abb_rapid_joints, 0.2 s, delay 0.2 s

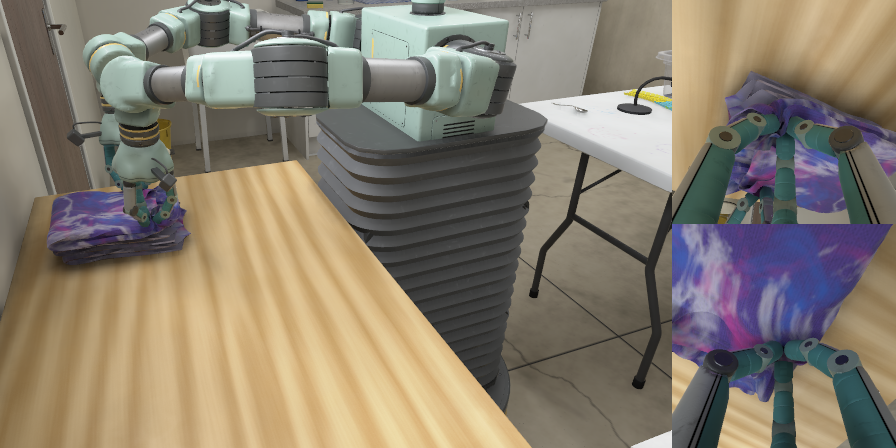R joints 99 16 -105 66 -98 89 -65, 614 -70 69, 2 15 -99, -8 -98 -15, 5, tips 0 -10 146, 9 4 146, -10 5 148. L joints 101 19 -107 76 -100 84 80, 595 67 71, 7 -13 -99, 64 77 -6, 7, tips 0 10 147, 12 -6 149, -10 -4 147. Torso joints 263. Base. Camera 582 949 509, -31 -82 -49, -93 36 0
T_ROB_R: MoveAbsJ [99.2,16.2,-105.5,65.9,-97.7,88.9,-64.7], vmax, fine, tool0;
T_ROB_R: g_MoveTo 4.9;
T_ROB_R: Set_thumb [0.0,-10.2,146.2];
T_ROB_R: Set_index [9.2,4.2,146.2];
T_ROB_R: Set_middle [-9.9,5.3,148.2];
T_ROB_L: MoveAbsJ [101.3,18.8,-106.9,76.4,-99.8,84.3,80.5], vmax, fine, tool0;
T_ROB_L: g_MoveTo 7.1;
T_ROB_L: Set_thumb [0.0,10.1,146.7];
T_ROB_L: Set_index [11.7,-6.3,148.7];
T_ROB_L: Set_middle [-10.4,-4.2,147.4];
Set_torso [263.5];
Set_base [0.0,0.0,0.0];

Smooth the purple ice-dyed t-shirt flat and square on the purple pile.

T_ROB_R: MoveAbsJ [100.0,16.3,-105.4,66.2,-97.4,89.7,-64.9], vmax, fine, tool0;
T_ROB_R: g_MoveTo 2.9;
T_ROB_R: Set_index [8.7,4.5,146.1];
T_ROB_R: Set_middle [-7.3,4.3,147.3];
T_ROB_L: MoveAbsJ [102.2,18.9,-106.7,76.6,-99.5,85.1,80.2], vmax, fine, tool0;
T_ROB_L: g_MoveTo 0.1;
T_ROB_L: Set_index [7.3,-4.4,147.2];
T_ROB_L: Set_middle [-8.7,-4.6,146.9];
Set_base [0.0,-0.1,0.0];
